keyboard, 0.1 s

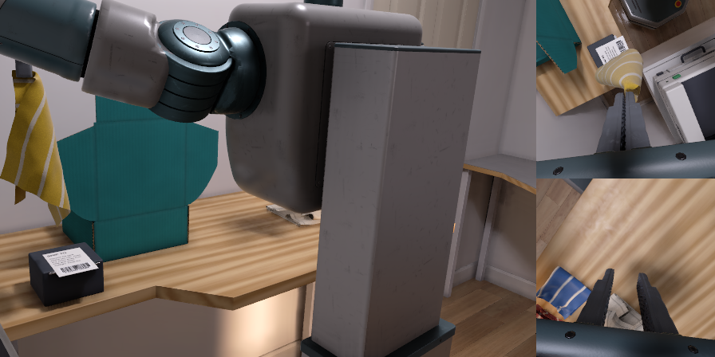R 70 340 1304, 1 100 0, -95 1 32, 34. L -415 89 905, 0 100 0, 36 0 -93, 2. Base. Camera 547, 2 27 96, 100 -6 0

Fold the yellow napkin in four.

R> d2 r1 s1 L> d2 r1 s1 z3 B -22 -11 0.0
